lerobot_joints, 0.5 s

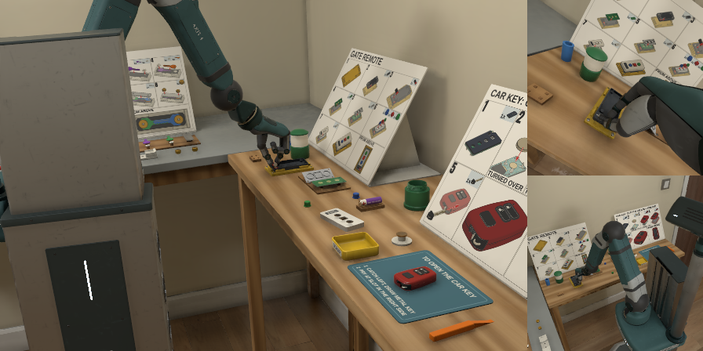R joints 68 21 134 -16 19, 264 -428 36, 22 -1 -98, 12 -99 4, 0, tips 15 37 124, 16 55 125, 7 44 69. Torso joints 549. Base. Camera -1242 -205 514, 94 -12 -32, -15 -99 -7
{"j1.pos": 67.6, "j2.pos": 20.9, "j3.pos": 133.9, "j4.pos": -15.7, "j5.pos": 19.4, "grip.pos": 0, "thumb_x.pos": 15.3, "thumb_y.pos": 36.9, "thumb_z.pos": 123.8, "index_x.pos": 16.4, "index_y.pos": 55.0, "index_z.pos": 124.8, "middle_x.pos": 6.7, "middle_y.pos": 43.8, "middle_z.pos": 68.9, "t1.pos": 549.3, "forward.pos": 0.0, "left.pos": 0.0, "turn_left.pos": 0.0}

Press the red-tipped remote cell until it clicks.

{"j1.pos": 67.1, "j2.pos": 20.4, "j3.pos": 133.8, "j4.pos": -15.1, "j5.pos": 19.7, "grip.pos": 0, "thumb_x.pos": 15.4, "thumb_y.pos": 39.9, "thumb_z.pos": 124.3, "index_x.pos": 16.8, "index_y.pos": 52.9, "index_z.pos": 125.1, "middle_x.pos": 5.7, "middle_y.pos": 43.8, "middle_z.pos": 74.7, "t1.pos": 549.3, "forward.pos": 0.0, "left.pos": 0.0, "turn_left.pos": 0.0}
